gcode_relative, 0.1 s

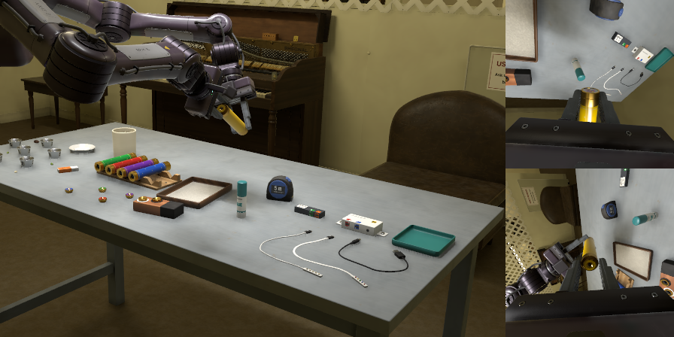R 556 -31 295, 54 66 -52, -40 -34 -85, 29. L 638 71 221, 8 -54 -84, 84 -42 35, 29. Camera 204 -1439 578, 28 91 -29, 96 -29 3

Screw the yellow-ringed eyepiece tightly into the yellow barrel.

T1 G91 G1 X-5.1 Y-5.3 Z4.2 A0.0 B0.0 C0.0 S50.5
T2 G91 G1 X0.2 Y0.2 Z-0.2 A0.0 B0.0 C0.0 S0.4
